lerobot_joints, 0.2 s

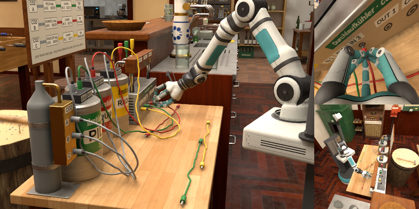R joints 16 31 112 -74 -32 -134, 721 -54 75, 74 32 -59, -54 -23 -81, 8, tips 0 -12 142, 11 -5 145, 10 7 144, -9 7 144, -12 -4 144. Torso joints 513. Base. Camera -281 1355 547, 56 -79 -27, -82 -58 0
{"j1.pos": 15.9, "j2.pos": 31.0, "j3.pos": 111.6, "j4.pos": -74.4, "j5.pos": -32.0, "j6.pos": -133.9, "grip.pos": 5, "thumb_x.pos": 0.0, "thumb_y.pos": -12.4, "thumb_z.pos": 141.9, "index_x.pos": 11.5, "index_y.pos": -5.2, "index_z.pos": 144.7, "middle_x.pos": 9.6, "middle_y.pos": 6.9, "middle_z.pos": 144.0, "ring_x.pos": -9.5, "ring_y.pos": 7.2, "ring_z.pos": 143.9, "little_x.pos": -11.6, "little_y.pos": -4.5, "little_z.pos": 144.4, "t1.pos": 512.6, "forward.pos": 0.0, "left.pos": 0.0, "turn_left.pos": 0.0}

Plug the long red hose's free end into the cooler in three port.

{"j1.pos": 15.6, "j2.pos": 31.3, "j3.pos": 111.1, "j4.pos": -74.5, "j5.pos": -31.8, "j6.pos": -133.6, "grip.pos": 0, "thumb_x.pos": 0.0, "thumb_y.pos": -7.7, "thumb_z.pos": 139.0, "index_x.pos": -4.9, "index_y.pos": 1.6, "index_z.pos": 133.7, "middle_x.pos": -2.9, "middle_y.pos": -3.9, "middle_z.pos": 134.0, "ring_x.pos": 2.7, "ring_y.pos": -3.8, "ring_z.pos": 133.9, "little_x.pos": 5.3, "little_y.pos": 1.7, "little_z.pos": 133.1, "t1.pos": 512.7, "forward.pos": 0.0, "left.pos": 0.0, "turn_left.pos": 0.0}
